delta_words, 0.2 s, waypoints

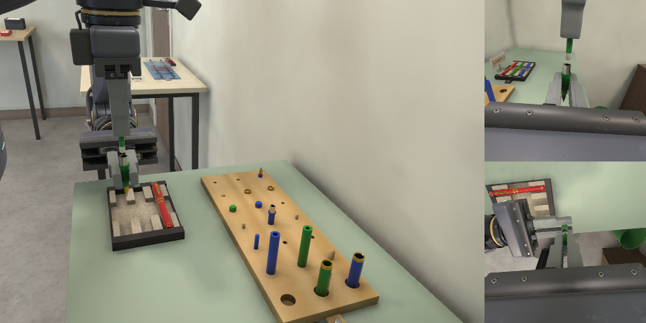R -144 166 439, 0 100 0, 35 0 -94, 5. L -144 239 438, 36 0 -93, -93 1 -36, 10. Base. Camera 374, 3 43 90, 100 -6 0

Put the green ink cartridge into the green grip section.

R down 2 tipaway 0 close 5 L right 0 close 10 B500500500
